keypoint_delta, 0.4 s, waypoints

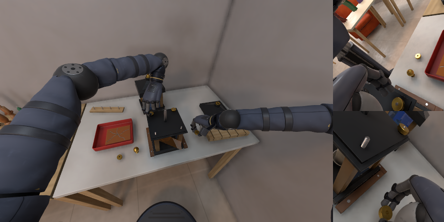R 162 501 346, 0 100 -1, -50 1 87, 18, tips 14 30 124, 24 63 125, 7 63 125, -10 43 56, -22 42 51. L -78 387 400, 0 100 0, 33 0 94, 34, tips 15 -23 124, 23 -72 125, 6 -72 125, -10 -40 66, -21 -39 60. Base. Head 0 45. Camera 590, 0 70 71, 100 0 0

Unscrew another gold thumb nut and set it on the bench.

R501555500491501514508501488t501512497i499494498m499494498r500500500l500500500 L500500500501500505498500496t500500500i500500500m500500500r500500500l500500500 B500500500 E500500
